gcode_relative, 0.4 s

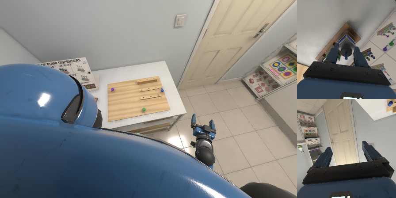R 392 -202 225, 94 4 -34, -4 100 0, 94. L 186 830 124, 0 0 -100, 56 83 0, 47. Base. Camera 90 27 817, 44 19 -88, 40 -92 0

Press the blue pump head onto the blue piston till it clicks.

T2 G91 G1 X0.0 Y0.4 Z18.5
